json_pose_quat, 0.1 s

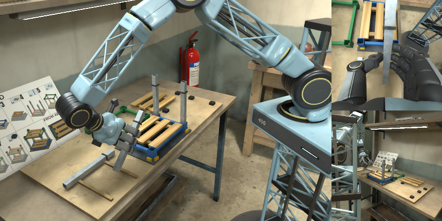R 618 -252 143, -61 -31 -73, -50 86 5, 14, tips 0 -19 175, 30 18 178, 0 18 178, -30 18 178. Base. Camera 831 585 718, -36 -81 -47, -91 41 -2
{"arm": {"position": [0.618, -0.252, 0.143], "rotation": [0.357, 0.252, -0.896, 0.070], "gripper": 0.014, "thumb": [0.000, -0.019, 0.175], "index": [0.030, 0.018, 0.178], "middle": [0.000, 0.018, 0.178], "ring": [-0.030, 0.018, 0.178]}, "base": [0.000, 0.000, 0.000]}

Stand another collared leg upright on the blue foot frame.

{"arm": {"position": [0.585, -0.250, 0.175], "rotation": [0.497, 0.230, -0.830, 0.107], "gripper": 0.000, "thumb": [0.000, 0.004, 0.164], "index": [0.030, 0.006, 0.173], "middle": [0.000, 0.005, 0.173], "ring": [-0.030, 0.006, 0.173]}}
